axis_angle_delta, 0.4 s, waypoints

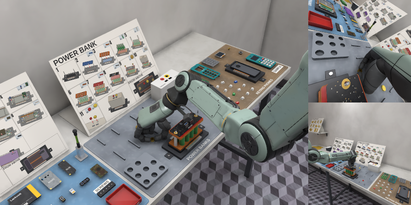R 606 22 821, 0 0 -100, 58 81 0, 3, tips 22 39 128, 25 69 130, 8 53 85, -13 49 75. Base. Camera -53 497 1665, 62 -46 -64, -62 -79 -3

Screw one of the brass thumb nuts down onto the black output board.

position: -0.6 -0.3 4.0; gripper: 0.0; thumb: 0.1 0.3 -0.1; index: 0.1 -0.3 -0.1; middle: 0.0 0.0 -0.5; ring: 0.0 0.1 -0.5
